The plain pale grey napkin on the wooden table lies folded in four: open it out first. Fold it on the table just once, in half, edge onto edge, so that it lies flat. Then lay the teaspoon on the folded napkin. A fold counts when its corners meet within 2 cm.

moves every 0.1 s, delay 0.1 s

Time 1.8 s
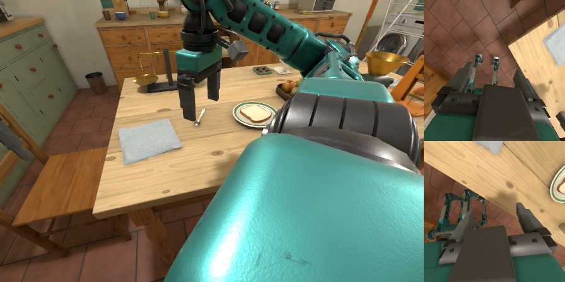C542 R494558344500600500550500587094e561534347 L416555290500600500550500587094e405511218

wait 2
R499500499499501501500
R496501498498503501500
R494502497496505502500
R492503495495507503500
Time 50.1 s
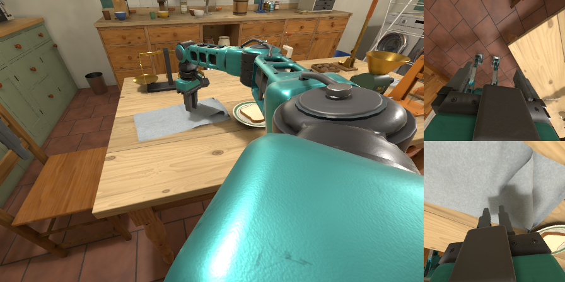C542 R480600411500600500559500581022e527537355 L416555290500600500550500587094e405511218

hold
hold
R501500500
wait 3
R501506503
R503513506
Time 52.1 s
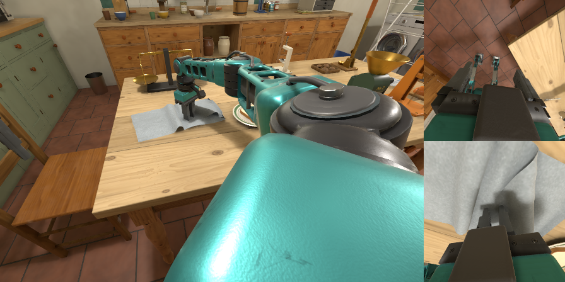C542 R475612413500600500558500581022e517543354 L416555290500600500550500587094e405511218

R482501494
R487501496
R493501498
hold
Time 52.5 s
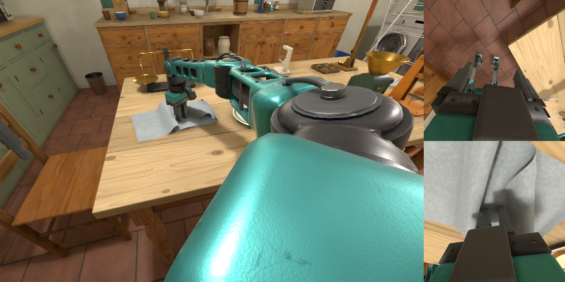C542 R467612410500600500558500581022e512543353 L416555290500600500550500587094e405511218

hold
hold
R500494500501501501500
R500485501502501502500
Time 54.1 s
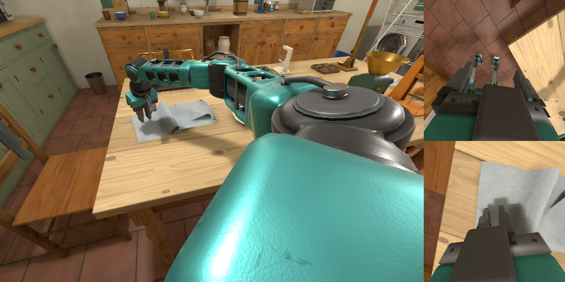C542 R432605399479595521570500572022e509543353 L416555290500600500550500587094e405511218

R500515500
R499510500
R496506498
R491501496
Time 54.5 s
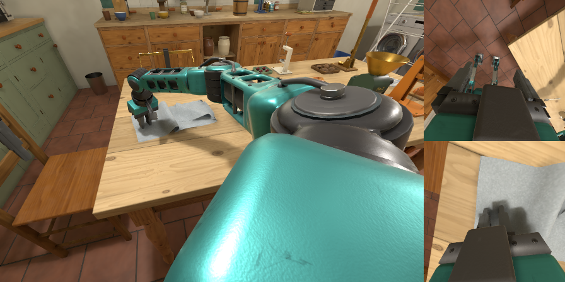C542 R432611399478595521570500571022e507545352 L416555290500600500550500587094e405511218

R485501493
R481501492
R480501492
R481501492
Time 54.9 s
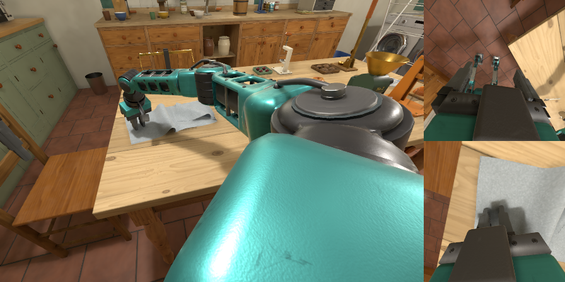C542 R425611396478595521570500572022e501546350 L416555290500600500550500587094e405511218

R485501493
R489501495
R494501498
hold
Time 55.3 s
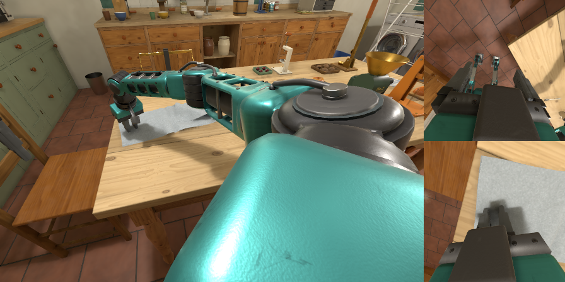C542 R419611394478595521570500571022e495546347 L416555290500600500550500587094e405511218

R499501500
hold
R500500500
R501492500499499499500
R504484501498498497500
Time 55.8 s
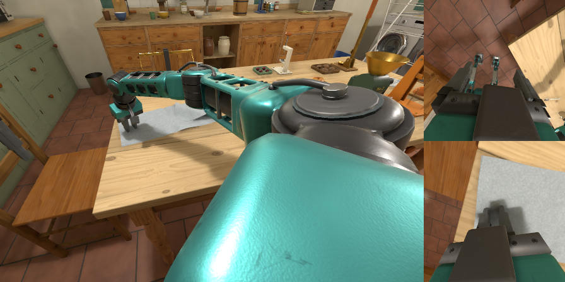C542 R419610394478595521569500572022e494545347 L416555290500600500550500587094e405511218

R517478505496497495500
R531477510495496494500
R541486514495496494500
R546495516495496494500
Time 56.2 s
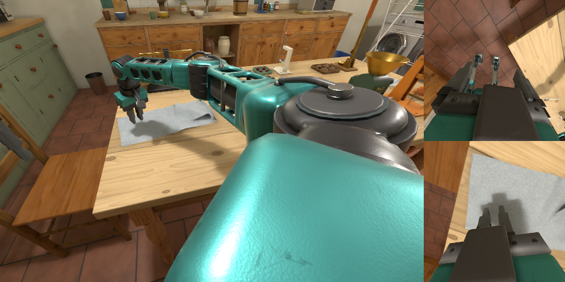C542 R429602397484598514566499575022e498542349 L416555290500600500550500587094e405511218

R549500517495496494500
R550500518495497493500
R549500518495497493500
R547501516495497494500
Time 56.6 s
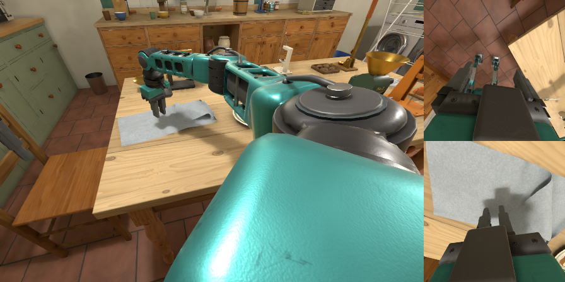C542 R450601404493600506562499579022e509540353 L416555290500600500550500587094e405511218

R540510514496497495500
R529519510497498496500
R515521505498499498500
R504518502e495505498
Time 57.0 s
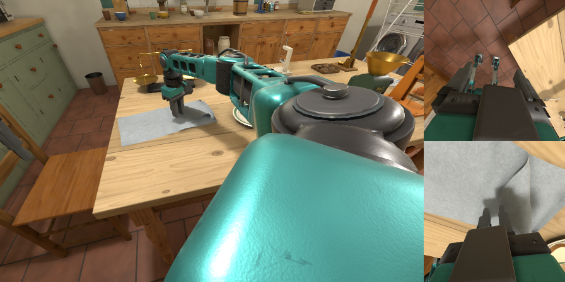C542 R466608410500600500558500581022e513542353 L416555290500600500550500587094e405511218

R500514500e495502499
R499509500
R500505500
hold
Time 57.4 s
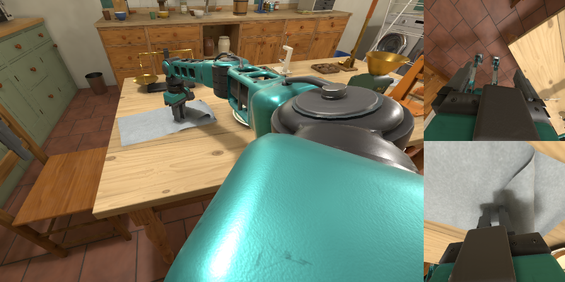C542 R466612410500600500558500581022e511543353 L416555290500600500550500587094e405511218

hold
R500501500500500500492
hold
hold
hold
